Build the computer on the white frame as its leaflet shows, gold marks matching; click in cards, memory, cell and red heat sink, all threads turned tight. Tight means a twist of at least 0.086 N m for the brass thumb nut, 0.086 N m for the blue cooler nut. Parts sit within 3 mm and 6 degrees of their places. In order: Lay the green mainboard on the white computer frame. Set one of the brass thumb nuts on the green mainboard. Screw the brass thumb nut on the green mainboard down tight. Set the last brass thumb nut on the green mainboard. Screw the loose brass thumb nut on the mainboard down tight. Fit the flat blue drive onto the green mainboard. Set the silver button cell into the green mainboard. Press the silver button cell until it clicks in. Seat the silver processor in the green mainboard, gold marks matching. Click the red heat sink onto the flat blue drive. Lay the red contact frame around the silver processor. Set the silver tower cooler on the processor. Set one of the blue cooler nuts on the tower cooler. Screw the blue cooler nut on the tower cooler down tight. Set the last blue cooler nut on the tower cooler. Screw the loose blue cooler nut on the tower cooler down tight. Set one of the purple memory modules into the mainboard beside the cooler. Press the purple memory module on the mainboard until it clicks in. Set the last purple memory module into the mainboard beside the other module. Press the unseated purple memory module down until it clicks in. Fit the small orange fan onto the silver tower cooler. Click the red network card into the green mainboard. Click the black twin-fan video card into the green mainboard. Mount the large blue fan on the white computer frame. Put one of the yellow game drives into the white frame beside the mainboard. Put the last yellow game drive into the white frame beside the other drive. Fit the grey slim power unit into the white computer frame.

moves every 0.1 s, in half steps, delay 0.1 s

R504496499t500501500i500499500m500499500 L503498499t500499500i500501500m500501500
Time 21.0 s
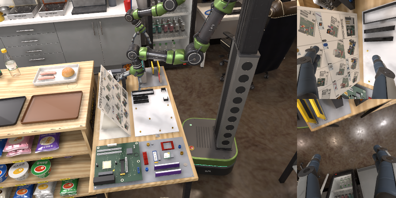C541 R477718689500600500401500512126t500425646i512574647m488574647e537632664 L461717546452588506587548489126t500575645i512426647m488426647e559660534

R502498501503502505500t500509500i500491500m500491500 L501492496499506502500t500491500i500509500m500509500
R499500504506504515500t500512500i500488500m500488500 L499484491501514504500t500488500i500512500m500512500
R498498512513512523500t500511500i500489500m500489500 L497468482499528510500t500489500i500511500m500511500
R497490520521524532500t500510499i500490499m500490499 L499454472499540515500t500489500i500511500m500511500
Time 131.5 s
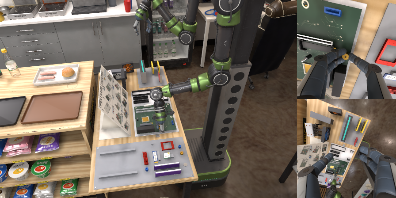C541 R485662618500600500586500550065t500458645i512540646m488540646e559666605 L508756484499600507518507402005t500512644i512491646m488490646e584666492

L501498503499558502500
L501498503499558502500
L501498503500558500500
L501498503500556500500
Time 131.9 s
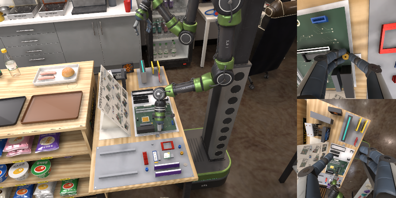C541 R485662618500600500586500550065t500458645i512540646m488540646e559666605 L508756484501600507485507401005t500512644i512491646m488490646e588665492

L501498503502556501500
L501498503502558501500
L502498501500498500500
Li500516492m500520489
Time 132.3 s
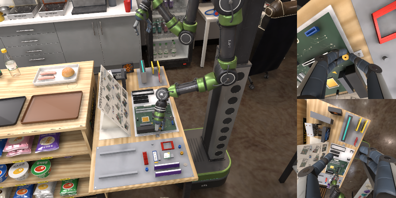C541 R485662618500600500586500550065t500458645i512540646m488540646e559666605 L508756484504600506455507411005t500513645i512494645m488489646e592665492

Li500514493m500521489
hold
hold
L500498500502510501500
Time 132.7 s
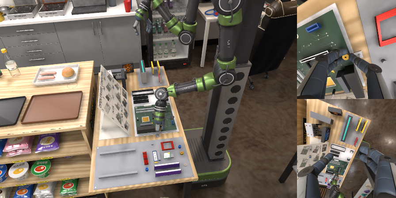C541 R485662618500600500586500550065t500458645i512540646m488540646e559666605 L508756484504600506466507406004t500513645i512494645m488489646e591665492

L500498500502520501500
L499498502500526500500
L499498502500530500500
L499498502500530500500
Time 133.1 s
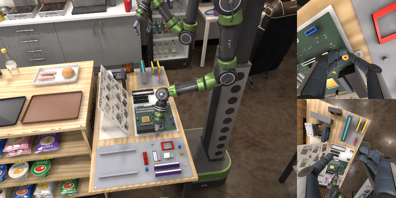C541 R485662618500600500586500550065t500458645i512540646m488540646e559666605 L508756484504600505457507410005t500513645i512494645m488489646e592665492

L499498502502530501500
L500498504502528501500i500508496
L501500506502524501500i500506497m500521490
L501500506
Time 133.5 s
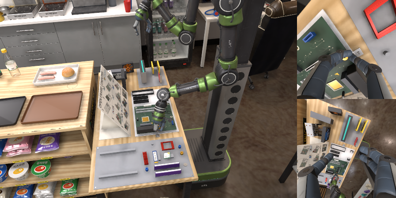C541 R485662617500600500586500550065t500458645i512540646m488540646e559666605 L508756483506600504444506418000t500512645i512504640m488486646e593665492

L501500506503510502500
hold
hold
hold
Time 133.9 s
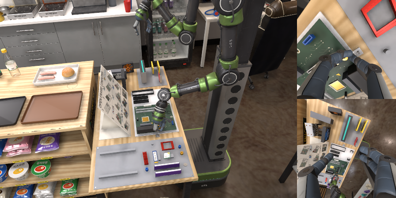C541 R485662617500600500586500550065t500458645i512540646m488540646e559666605 L508756483505600504440506420000t500512645i512505640m488485647e594664492

hold
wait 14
L500498507502498501500t500475486i500503498
L500498507502492501500t500482491i500497501m500517493
L501496506t500495497i500486504m500507497
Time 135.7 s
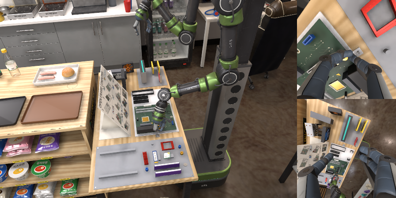C541 R485662617500600500586500550065t500458645i512540646m488540646e559666605 L508756483505600504440506420000t500512645i512506640m488485647e594664492

L503496507t500506502i500479507m500499500
L503496511500496504500t500507502i500477508m500498500
L501496514499494506500t500507502i500475509m500498500
L499498513499484506500t500504500i500473508
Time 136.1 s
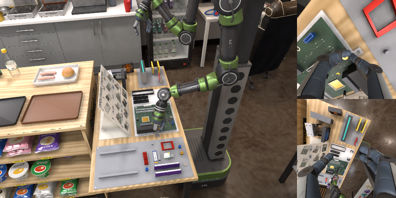C541 R485662618500600500586500550065t500458645i512540646m488540646e559666605 L508756483505600504443506418006t500515645i512501640m488484647e594664492

L498502511500470504500t500501500i500472508
L500502504499450502500i500489502m500499500
L502502501500432500500t500499500i500504499
L502502501501420498500i500509498m500496502
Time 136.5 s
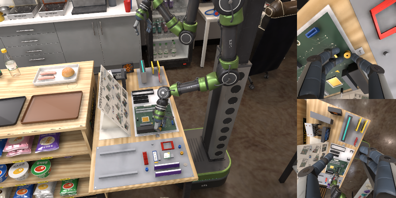C541 R485662618500600500586500550065t500458645i512540646m488540646e559666605 L507755485501600504455504411022t500519646i512474649m488486645e594665491

L503502499501416498500t500498500
L503500499501414498500i500505499m500496502
L503500499498416499500m500496501
L504500500499422497500t500498499m500497501
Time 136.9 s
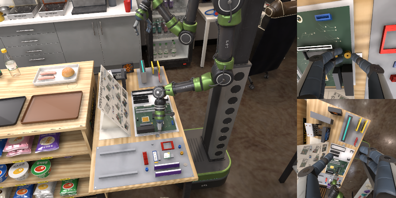C541 R485662618500600500586500550065t500458645i512540646m488540646e559666605 L507756485499600505500505400019t500519646i512482647m488484647e587666492

L504500500499432497500m500500499
L504500500501450498500
L503498502500466500500t500498499m500502499
Li500498501m500501500
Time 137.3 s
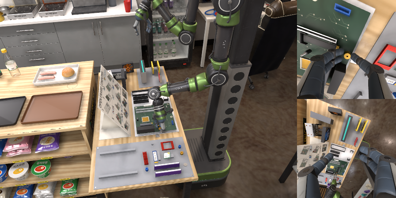C541 R485662618500600500586500550065t500458645i512540646m488540646e559666605 L507756485498600504540505408017t500518646i512485646m488483647e581666492

L501498503i500497501
hold
Lt500498500i500496501
Li500495501
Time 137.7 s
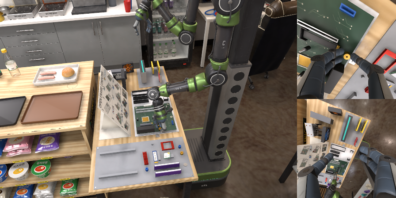C541 R485662618500600500586500550065t500458645i512540646m488540646e559666605 L508756485498600504547504412016t500518646i512486646m488483646e580666492

hold
Lt500500499i500503501m500505500
Lt500501500
Li500504501m500505500
Li500505500m500505500
Li500506500m500505500
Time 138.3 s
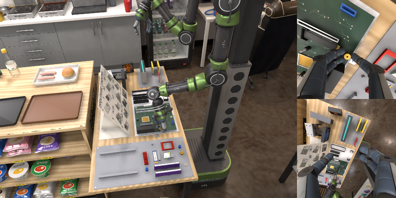C541 R485662618500600500586500550065t500458645i512540646m488540646e559666605 L508756485498600504546504412014t500519646i512489647m488488647e580666493

Li500506500m500505500
Lm500505500
Lt500495498i500503498m500503498
Lt500487495i500507496m500508496
Lt500481492i500512493m500512493
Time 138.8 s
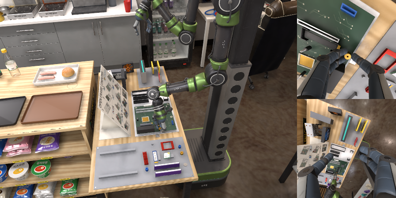C541 R485662618500600500586500550065t500458645i512540646m488540646e559666605 L508756485498600504546505411010t500520646i512494647m488492647e580666493

Lt500480491i500512494m500514493
Lt500482492
hold
hold
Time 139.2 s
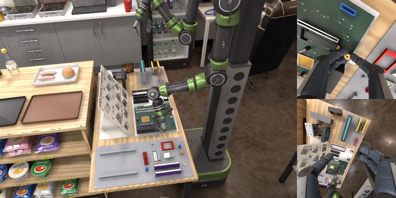C541 R485662618500600500586500550065t500458645i512540646m488540646e559666605 L508756485498600504546505411006t500517644i512496646m488493646e580666493

L501498498498510499500
L500496496498520499500
L501496494498532499500
L500496496500540500500
